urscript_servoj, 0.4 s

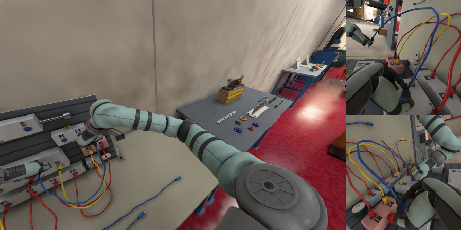R joints 69 32 -44 96 83 -87 -13, 550 -11 263, 57 -14 -81, 0 98 -17, 2, tips 15 28 91, 15 48 92, 6 38 52. L joints 40 22 0 91 86 -99 -50, 585 179 191, 57 -3 -82, 0 100 -4, 1, tips 15 -28 92, 16 -46 93, 6 -37 62. Torso joints 291. Base. Head -38 31. Camera 105 -54 638, 64 -52 -57, -61 -79 5
servoj([1.1995, 0.5596, -0.7712, 1.6841, 1.4450, -1.5168, -0.2212]) # right
rq_move(247) # right
set_thumb([0.015, 0.028, 0.091]) # right
set_index([0.015, 0.048, 0.092]) # right
set_middle([0.006, 0.038, 0.052]) # right
servoj([0.6965, 0.3870, 0.0014, 1.5842, 1.5095, -1.7274, -0.8681]) # left
rq_move(253) # left
set_thumb([0.015, -0.028, 0.092]) # left
set_index([0.016, -0.046, 0.093]) # left
set_middle([0.006, -0.037, 0.062]) # left
set_torso([0.291])
set_base([0.000, 0.000, 0.0000])
set_head([-0.6564, 0.5413])

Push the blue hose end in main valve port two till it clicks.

servoj([1.1997, 0.5573, -0.7709, 1.6767, 1.4456, -1.5144, -0.2269]) # right
rq_move(255) # right
set_thumb([0.016, 0.037, 0.086]) # right
set_index([0.017, 0.038, 0.086]) # right
set_middle([0.005, 0.038, 0.052]) # right
servoj([0.7109, 0.3853, -0.0005, 1.5663, 1.5067, -1.7246, -0.8716]) # left
rq_move(254) # left
set_thumb([0.015, -0.035, 0.088]) # left
set_index([0.017, -0.039, 0.088]) # left
set_middle([0.006, -0.037, 0.058]) # left
set_base([0.000, 0.000, -0.0001])
